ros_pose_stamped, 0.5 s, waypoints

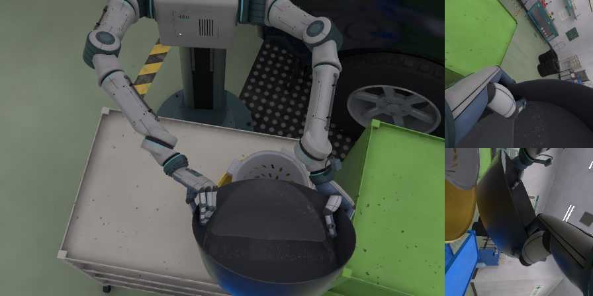R 793 70 1199, 90 11 -42, 6 93 37, 0, tips 15 35 122, 21 49 119, 5 49 123, -13 52 119, -27 60 107. L 809 400 1182, 97 -16 -19, -5 -87 48, 0, tips 16 -37 119, 21 -50 120, 4 -51 124, -11 -50 119, -28 -50 106. Camera 1095 103 2352, -39 0 -92, -5 100 2
right_pose: {position: {x: 0.7929, y: 0.0700, z: 1.1987}, orientation: {x: 0.126, y: 0.832, z: 0.144, w: 0.520}}
right_gripper: {position: 0.0000}
right_thumb: {thumb_x: 0.0153, thumb_y: 0.0350, thumb_z: 0.1220}
right_index: {index_x: 0.0213, index_y: 0.0492, index_z: 0.1193}
right_middle: {middle_x: 0.0047, middle_y: 0.0492, middle_z: 0.1225}
right_ring: {ring_x: -0.0129, ring_y: 0.0524, ring_z: 0.1188}
right_little: {little_x: -0.0274, little_y: 0.0604, little_z: 0.1074}
left_pose: {position: {x: 0.8087, y: 0.4003, z: 1.1820}, orientation: {x: 0.758, y: 0.135, z: 0.602, w: 0.210}}
left_gripper: {position: 0.0000}
left_thumb: {thumb_x: 0.0156, thumb_y: -0.0370, thumb_z: 0.1192}
left_index: {index_x: 0.0209, index_y: -0.0500, index_z: 0.1196}
left_middle: {middle_x: 0.0039, middle_y: -0.0510, middle_z: 0.1240}
left_ring: {ring_x: -0.0112, ring_y: -0.0503, ring_z: 0.1191}
left_little: {little_x: -0.0280, little_y: -0.0498, little_z: 0.1061}

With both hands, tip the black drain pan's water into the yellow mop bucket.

right_pose: {position: {x: 0.7874, y: 0.0728, z: 1.2065}, orientation: {x: 0.126, y: 0.821, z: 0.153, w: 0.536}}
right_thumb: {thumb_x: 0.0206, thumb_y: 0.0794, thumb_z: 0.0929}
right_index: {index_x: 0.0191, index_y: 0.0323, index_z: 0.1109}
right_middle: {middle_x: 0.0058, middle_y: 0.0350, middle_z: 0.1145}
right_ring: {ring_x: -0.0115, ring_y: 0.0451, ring_z: 0.1156}
right_little: {little_x: -0.0273, little_y: 0.0604, little_z: 0.1073}
left_pose: {position: {x: 0.8052, y: 0.3959, z: 1.1916}, orientation: {x: 0.742, y: 0.129, z: 0.619, w: 0.221}}
left_thumb: {thumb_x: 0.0185, thumb_y: -0.0653, thumb_z: 0.1052}
left_index: {index_x: 0.0189, index_y: -0.0268, index_z: 0.1065}
left_middle: {middle_x: 0.0067, middle_y: -0.0232, middle_z: 0.1032}
left_ring: {ring_x: -0.0101, ring_y: -0.0381, ring_z: 0.1130}
left_little: {little_x: -0.0279, little_y: -0.0499, little_z: 0.1060}
